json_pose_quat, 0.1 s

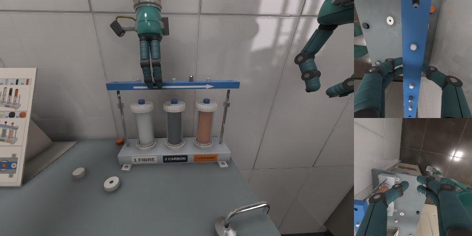R 402 -262 1044, 0 -1 -100, -98 -21 0, 16, tips 0 -17 145, 12 16 147, -12 16 147. L 541 34 1033, -3 -5 -100, 100 -1 -2, 33, tips 0 24 144, 12 -26 146, -12 -26 146. Base. Camera 201 -4 1075, 92 -4 -39, -5 -100 0
{"right": {"position": [0.402, -0.262, 1.044], "rotation": [0.001, 0.779, -0.627, 0.003], "gripper": 0.016, "thumb": [0.000, -0.017, 0.145], "index": [0.012, 0.016, 0.147], "middle": [-0.012, 0.016, 0.147]}, "left": {"position": [0.541, 0.034, 1.033], "rotation": [0.009, 0.710, 0.704, -0.026], "gripper": 0.033, "thumb": [0.000, 0.024, 0.144], "index": [0.012, -0.026, 0.146], "middle": [-0.012, -0.026, 0.146]}, "base": [0.000, 0.000, 0.000]}

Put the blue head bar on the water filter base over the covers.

{"right": {"position": [0.401, -0.262, 1.043], "thumb": [0.000, -0.017, 0.146], "middle": [-0.012, 0.015, 0.146]}, "left": {"position": [0.542, 0.033, 1.032], "gripper": 0.019, "thumb": [0.000, -0.012, 0.126], "index": [0.012, 0.006, 0.133], "middle": [-0.012, 0.007, 0.132]}}
